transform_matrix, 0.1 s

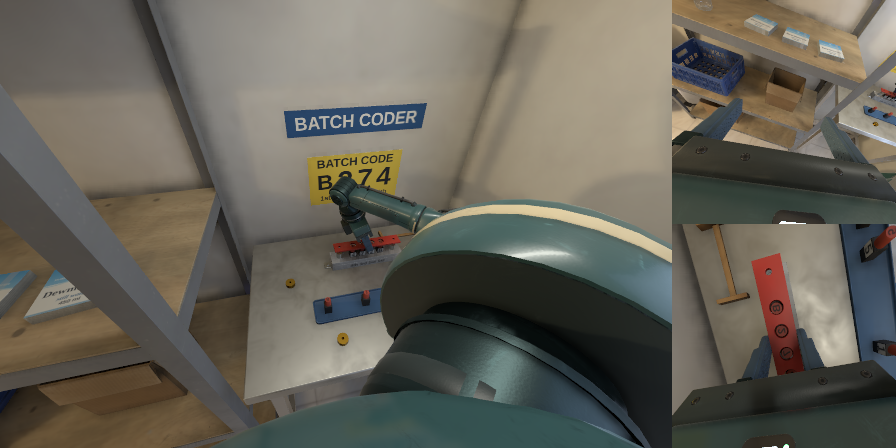R 375 -542 76, -22 -29 -93, -80 60 0, 36. L 283 373 352, 76 -41 -49, -47 -88 2, 110. Base. Head -49 39. Camera 86 -65 596, 51 -59 -63, -75 -66 0
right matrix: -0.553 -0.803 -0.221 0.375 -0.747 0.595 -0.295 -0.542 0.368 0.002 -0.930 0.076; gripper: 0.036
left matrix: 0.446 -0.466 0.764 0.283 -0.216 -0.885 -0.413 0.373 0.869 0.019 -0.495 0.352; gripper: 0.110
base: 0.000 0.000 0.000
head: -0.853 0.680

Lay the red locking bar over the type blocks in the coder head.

right matrix: -0.553 -0.804 -0.220 0.375 -0.747 0.595 -0.296 -0.542 0.369 0.001 -0.929 0.066; gripper: 0.000
left matrix: 0.445 -0.466 0.765 0.283 -0.216 -0.885 -0.413 0.373 0.869 0.019 -0.495 0.352
head: -0.851 0.680
